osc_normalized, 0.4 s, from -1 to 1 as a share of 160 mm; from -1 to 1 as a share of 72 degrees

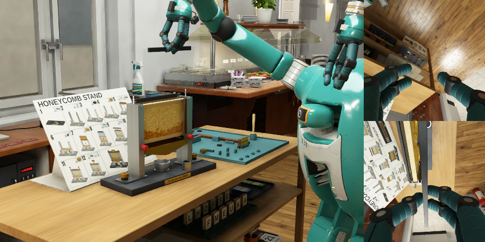R 562 -200 425, 34 10 -94, -37 93 -4, 1, tips 0 -8 145, 12 10 146, -12 10 146. L 376 323 365, 26 -10 -96, 44 90 3, 38, tips 0 28 146, 12 -27 146, -12 -27 147. Base. Camera 1136 1139 480, -41 -89 -19, -91 42 0

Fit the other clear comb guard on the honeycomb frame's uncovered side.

[0.035, -0.061, -0.006, 0.003, 0.006, 0.006, 1.00, 0.000, -0.004, 0.007, 0.000, -0.006, -0.005, 0.000, 0.000, 0.000, 0.000, 0.000, 0.000, 0.000, 0.000, 0.000, 0.40, 0.000, 0.000, 0.000, 0.000, 0.000, 0.000, 0.000, 0.000, 0.000, 0.000, 0.000, 0.000]
